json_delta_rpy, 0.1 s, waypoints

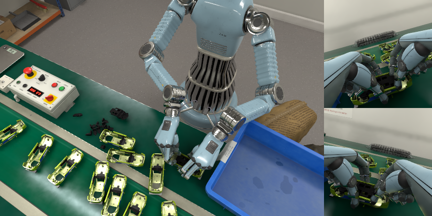R 777 116 41, 5 47 -88, 100 1 6, 3, tips 17 69 126, 17 107 127, 6 70 80, -9 62 67, -21 61 58. L 776 162 35, 6 -42 -90, -100 -3 -5, 49, tips 16 -54 129, 25 -119 128, 7 -120 127, -10 -64 58, -22 -63 51. Camera 1111 257 898, -49 -29 -82, -49 87 -1

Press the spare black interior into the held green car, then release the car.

{"right": {"position": {"x": 0.3, "y": 0.2, "z": -0.1}, "rotation": {"roll": 0.0, "pitch": 0.0, "yaw": -0.1}, "grip": 0.02, "thumb": {"thumb_x": -0.3, "thumb_y": 1.3, "thumb_z": -0.2}, "index": {"index_x": -0.4, "index_y": -1.0, "index_z": -0.2}, "middle": {"middle_x": 0.2, "middle_y": -0.7, "middle_z": -2.9}, "ring": {"ring_x": -0.2, "ring_y": 0.3, "ring_z": -1.5}, "little": {"little_x": 0.1, "little_y": -0.1, "little_z": -1.5}}, "left": {"position": {"x": 0.2, "y": -0.5, "z": -0.5}, "rotation": {"roll": 0.2, "pitch": -0.1, "yaw": 0.0}, "grip": 0.32, "thumb": {"thumb_x": 1.1, "thumb_y": -15.5, "thumb_z": -1.0}, "index": {"index_x": -1.0, "index_y": 12.5, "index_z": -1.4}, "middle": {"middle_x": -0.9, "middle_y": 13.5, "middle_z": -2.4}, "ring": {"ring_x": -0.8, "ring_y": 0.0, "ring_z": 0.7}, "little": {"little_x": 0.4, "little_y": 0.8, "little_z": 0.4}}}
